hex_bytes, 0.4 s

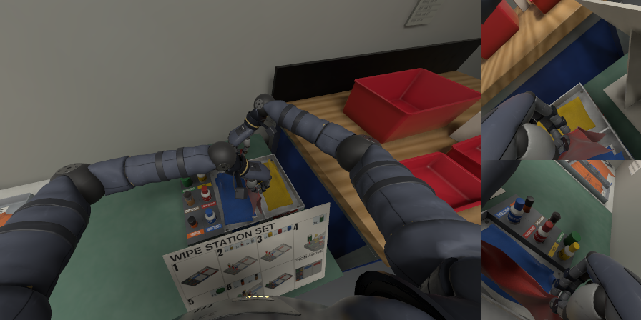R 2 527 469, 8 100 2, -95 8 -31, 0, tips 16 39 124, 21 54 126, 4 53 125, -13 48 122, -28 49 109. L 58 516 299, 0 100 0, -95 0 -31, 0, tips 16 -43 122, 22 -57 125, 4 -56 125, -13 -52 122, -28 -54 110. Base. Head -8 50. Camera 687, 0 77 64, 100 0 0

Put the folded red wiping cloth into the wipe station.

7FE70893F8BF7FA7F7FFF8008008008008008008008008008008008008008008007F76F39248387FA802FEB800800800800800800800800800800800800800800800800800800800800
